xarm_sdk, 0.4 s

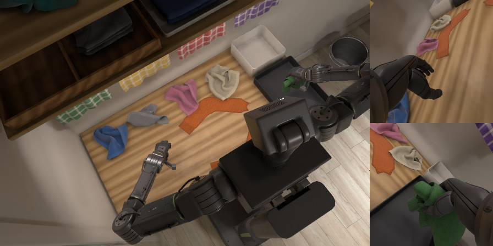R 366 -458 974, 0 0 -100, 99 12 0, 13, tips 12 25 105, 18 50 105, 3 50 106, -11 45 102, -24 45 92. L 395 242 937, 1 0 -100, -76 64 -1, 47, tips 13 -9 104, 18 -68 106, 3 -69 106, -11 -69 102, -23 -70 92. Base. Camera -42 253 2288, 36 -11 -93, -51 -85 -10
right.set_servo_cartesian([366.1, -457.8, 973.5, -179.9, -0.2, 97.1])
right.set_gripper_position(132)
right.move_thumb(12.3, 24.9, 104.6)
right.move_index(18.0, 50.4, 105.3)
right.move_middle(3.4, 49.6, 105.7)
right.move_ring(-10.5, 44.8, 102.2)
right.move_little(-23.5, 45.2, 92.2)
left.set_servo_cartesian([395.3, 242.1, 936.7, -179.7, 0.4, -130.1])
left.set_gripper_position(492)
left.move_thumb(12.6, -9.4, 104.0)
left.move_index(17.7, -68.4, 105.6)
left.move_middle(3.5, -68.7, 105.8)
left.move_ring(-10.9, -68.6, 101.9)
left.move_little(-23.1, -70.0, 91.7)
base.move(0.0, 0.0, 0.0)

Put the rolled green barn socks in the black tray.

right.set_servo_cartesian([362.7, -487.3, 963.5, -179.9, -0.3, 92.1])
right.set_gripper_position(95)
right.move_thumb(12.7, 26.9, 104.1)
right.move_index(17.9, 49.7, 105.7)
right.move_middle(3.5, 49.2, 105.5)
right.move_ring(-10.1, 44.2, 102.2)
right.move_little(-23.3, 45.4, 92.1)
left.set_servo_cartesian([395.3, 242.2, 936.7, -179.6, 0.3, -130.1])
left.move_thumb(12.5, -9.2, 104.0)
left.move_index(17.7, -68.6, 105.6)
left.move_middle(3.5, -68.8, 105.7)
left.move_ring(-10.9, -68.8, 101.9)
left.move_little(-23.1, -69.5, 91.7)
base.move(0.0, -0.2, 0.0)
